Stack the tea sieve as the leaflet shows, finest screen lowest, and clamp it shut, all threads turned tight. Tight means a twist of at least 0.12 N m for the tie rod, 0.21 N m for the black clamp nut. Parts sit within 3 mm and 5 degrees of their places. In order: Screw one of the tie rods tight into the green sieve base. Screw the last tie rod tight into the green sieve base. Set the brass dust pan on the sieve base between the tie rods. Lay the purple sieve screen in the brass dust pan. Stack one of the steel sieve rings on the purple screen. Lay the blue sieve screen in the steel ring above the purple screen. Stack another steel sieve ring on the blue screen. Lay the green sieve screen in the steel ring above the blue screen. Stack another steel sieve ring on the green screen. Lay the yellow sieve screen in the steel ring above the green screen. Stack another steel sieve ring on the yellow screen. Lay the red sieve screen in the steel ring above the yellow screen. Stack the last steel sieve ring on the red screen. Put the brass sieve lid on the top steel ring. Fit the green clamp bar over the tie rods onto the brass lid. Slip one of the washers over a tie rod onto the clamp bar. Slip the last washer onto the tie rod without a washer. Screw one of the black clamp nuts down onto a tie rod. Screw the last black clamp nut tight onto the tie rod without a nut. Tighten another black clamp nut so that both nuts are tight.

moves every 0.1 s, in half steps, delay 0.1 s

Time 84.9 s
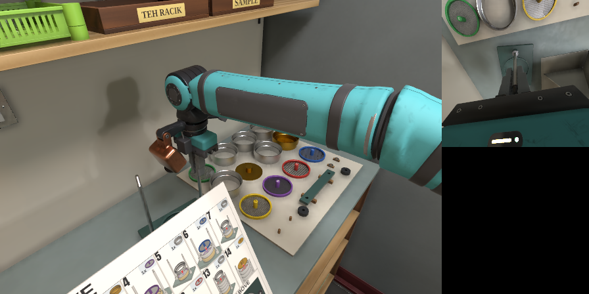C534 R479604380500600500567500426010

R503496500500638500500
R503496499500640500500
R502496499500640500500
R502496498500638500500
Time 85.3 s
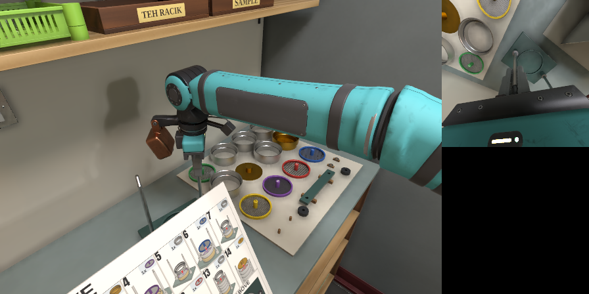C534 R479604380500600500491500400010

R504496499500638500500
R504496498500638500500
R502496499500640500500
R501496499500640500500
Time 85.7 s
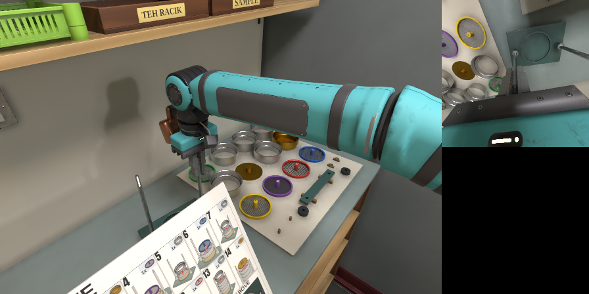C534 R479604380500600500421500439010

R503498499500640500500
R503498499500638500500
R502498498500638500500
R502498498500638500500
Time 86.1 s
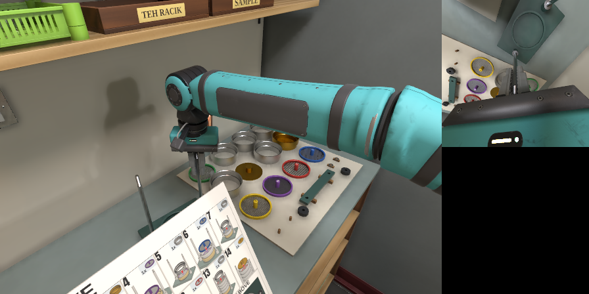C534 R479604380500600500401500517010

R502498499498640501500
R502498499498640501500
R502498499498640501500
R503498500499638502500
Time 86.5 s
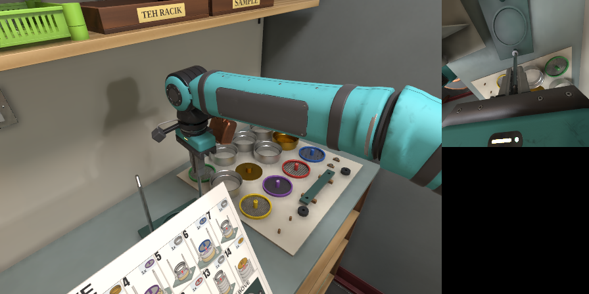C534 R479604380500600500446500584010

R503498499499638502500
R502498499499624502500
R502498498500604500500
R502498500500570500500
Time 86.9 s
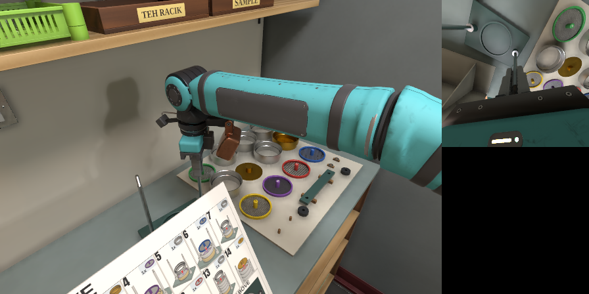C534 R479604380500600500522500598010

hold
hold
hold
hold
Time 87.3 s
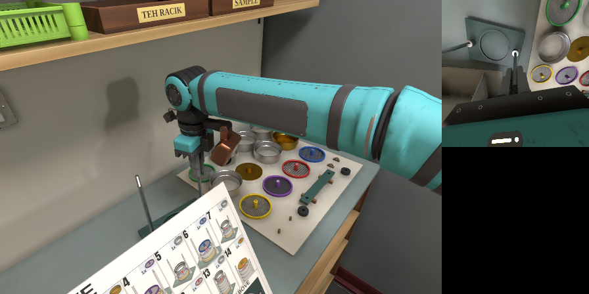C534 R479604380500600500543500590010

R502496499500474500513
R502496499500444500500
R502498499501408502500
R504498499501384502500
R504498497500370500500
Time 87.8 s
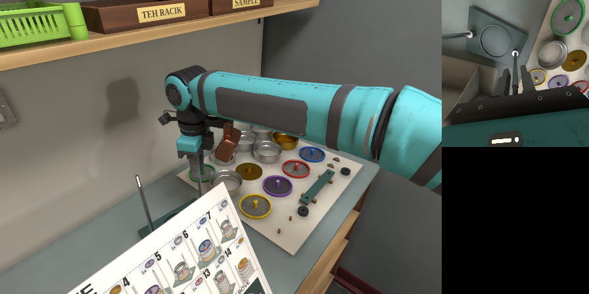C534 R479604380500600500518500598023

R502496498500364500500
R502496498500362500500
R503498499502362501500
R503498500502362501500
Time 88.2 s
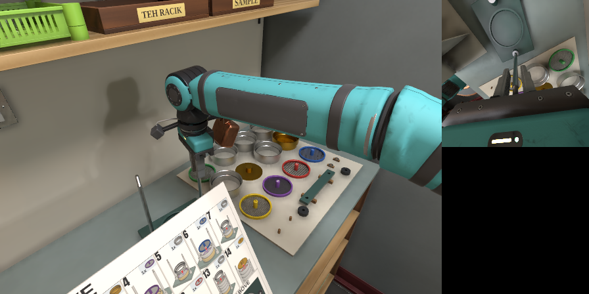C534 R479604380500600500443500582023

R501498499501362501500
R502496499500362500500
R502496499500364500500
R504496499500364500500
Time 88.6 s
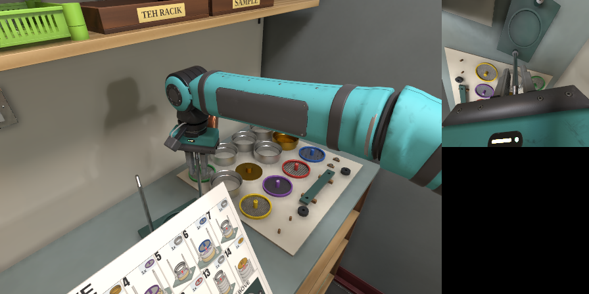C534 R479605380500600500401500514023

R502498500500364502500
R502498499499362502500
R503498499501366503500
R503498500502382501500
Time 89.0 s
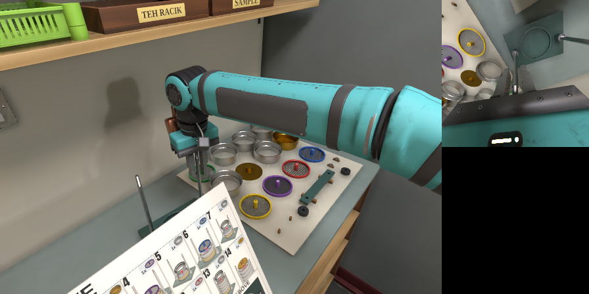C534 R479604380500600500422500437023

R503496500500404500500
R502496499500440500500
hold
hold
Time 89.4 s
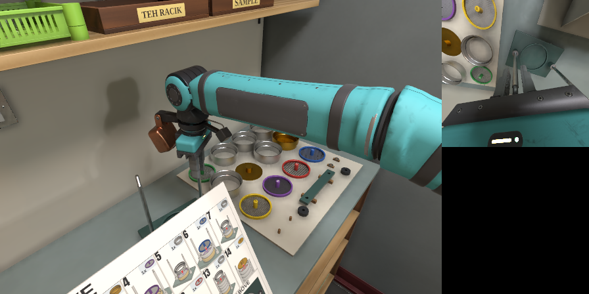C534 R479604380500600500472500404023

R504498499
R504498499500500500500
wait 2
R502506500
R500514500
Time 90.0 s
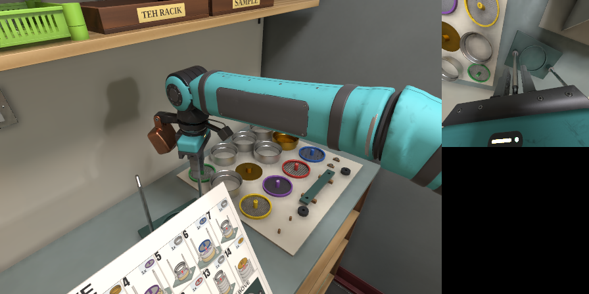C534 R479604380500600500476500403023

R500520500
R502518500
R502518500500500500477
hold
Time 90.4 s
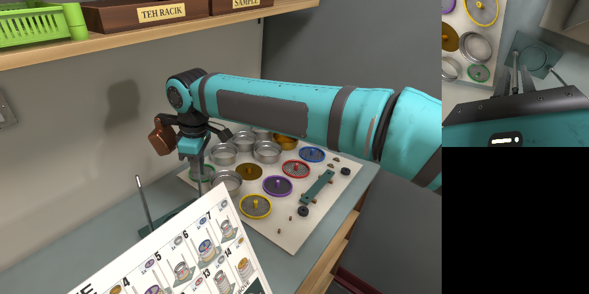C534 R479606380500600500476500403022

hold
hold
R502518500500504500500
R502518500500522500500
R502518500500546500500
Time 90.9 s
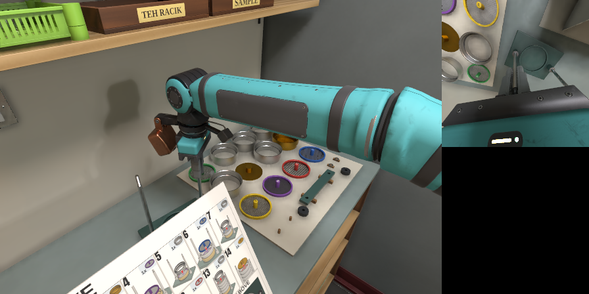C534 R479606380500600500475500403010

R502518499500576500500
R502518499500596500500
R502518499500610500500
R502518499500614500500
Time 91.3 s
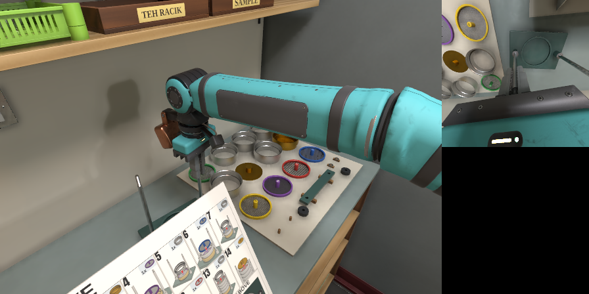C534 R479606380500600500436500423010

R501518499500616500500
R501516498500616500500
R503516499500616500500
R502516501500616500500
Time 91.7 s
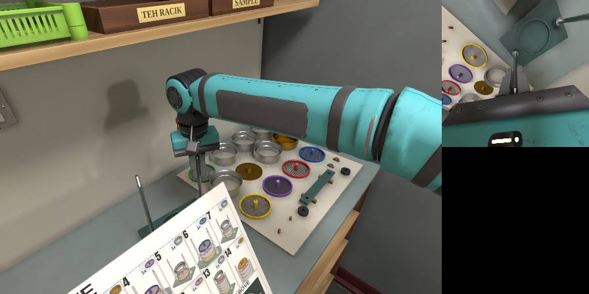C534 R479606380500600500402500481010

R502516500500616500500
R502516500500616500500
R502516500500616500500
R502516499500616500500
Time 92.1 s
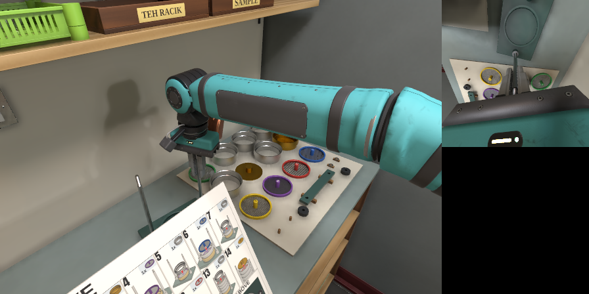C534 R479606380500600500412500547010

R502516499500616500500
R501516499500616500500
R503516500500618500500
R503516499500616500500
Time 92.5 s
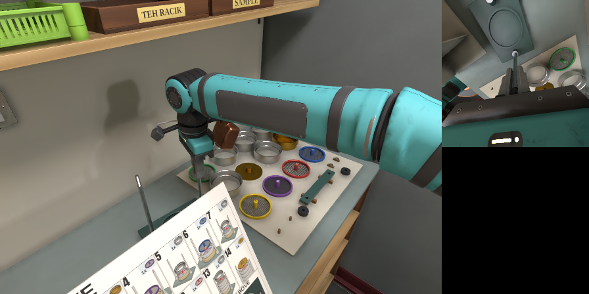C534 R479606380500600500461500592010

R503516499499602502500
R502516500500582502500
R502516500500552500500
R502516500500526500500
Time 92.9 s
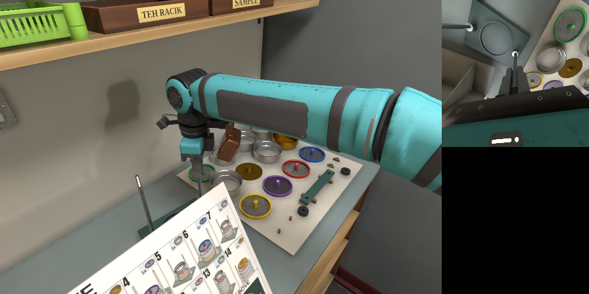C534 R479606380500600500517500599010

hold
hold
hold
R502508500500502500524
R502500500
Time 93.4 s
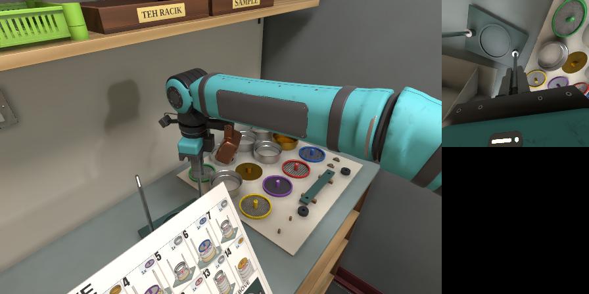C534 R479606380500600500523500597010

R502486500
R502470500
R507456496
R519454493
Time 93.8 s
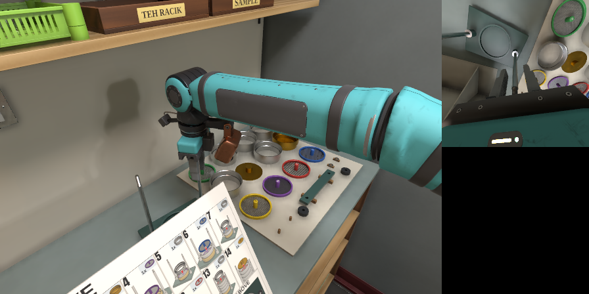C534 R479605380500600500524500597034

R538468488
R555482488500498500521
R560494493500494500500
R555502505500486500518
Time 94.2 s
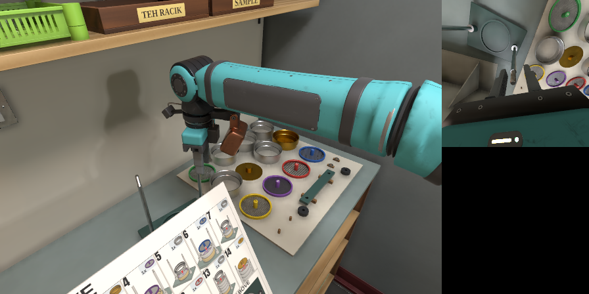C534 R484599379500600500524500597046

R550508527500472500500
R549514547500456500500
R556520570500438500500
R567526588500424500500
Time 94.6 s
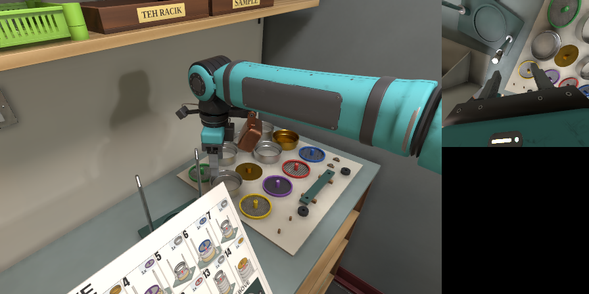C534 R493600382500600500510500600064

R578530606502408500500
R587532617502398500500
R592534623502392501500
R594536624503392499500
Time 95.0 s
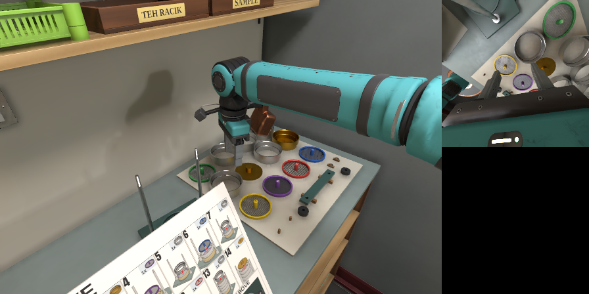C534 R505605399499600499460500592064

R595536626503390499500
R595536624503390500500
R594536625502390499500
R594536624502390499500
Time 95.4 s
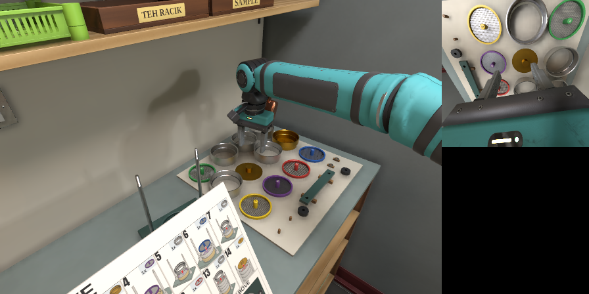C534 R521612420499600499412500548064

R594536626502390499500
R594538625502390500500
R594538625502390500500
R591536623502390500500
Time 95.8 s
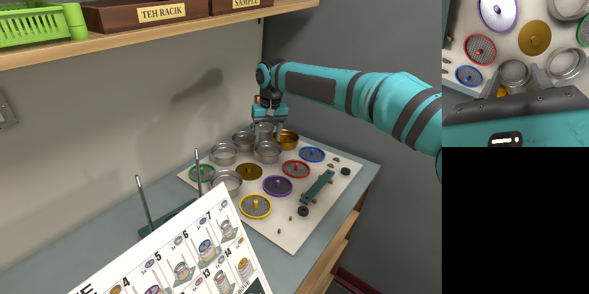C534 R537618442500600499401500485064

R586534618502396501500
R581532609502404501500
R570526594503418500500
R557520576501432499500
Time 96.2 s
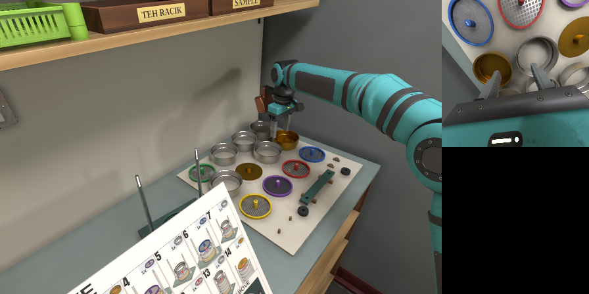C534 R552625463499600499429499430064

R541514555502450499500
R528510537502464499500
R515504519
hold
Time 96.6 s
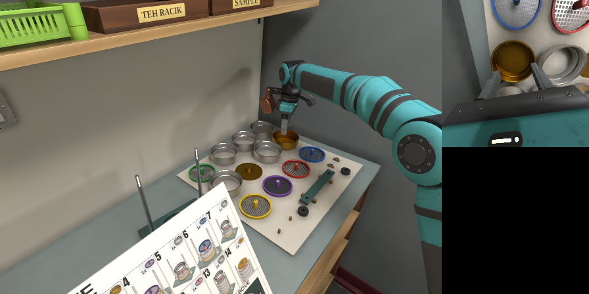C534 R560629474500600500457500410064

R502496499500498500500
hold
hold
R498510494
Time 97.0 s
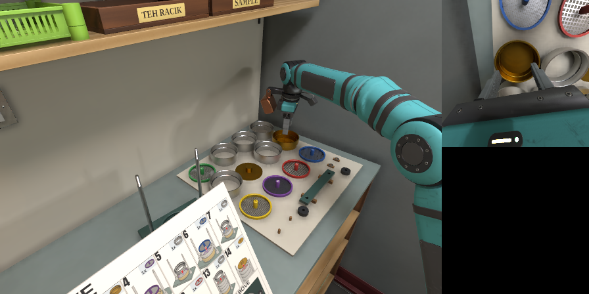C534 R561629475500600500460500408064

R497522493
R496538491
R497544493
R498542494
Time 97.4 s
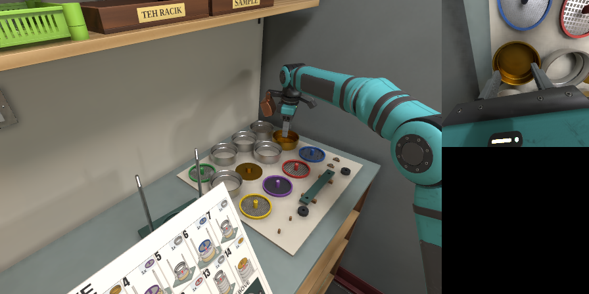C534 R561632475500600500460500408064

R498534496
hold
R500508496500500500528
hold
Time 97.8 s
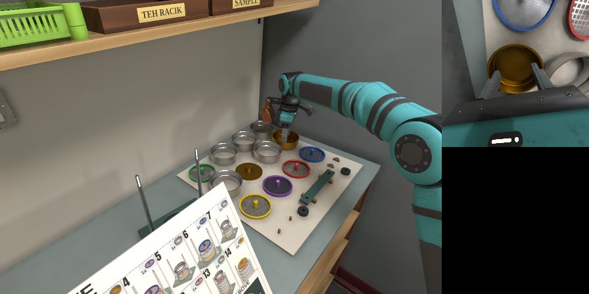C534 R560639474500600500460500408064

R499500498
R499500498
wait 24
R499484498
R499468498
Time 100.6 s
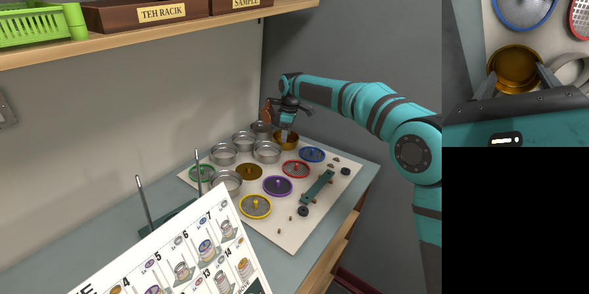C534 R560639474500600500460499408082

R498446496503498503500
R494434492505496507500
R487434484507494510500
R477438475506490515500
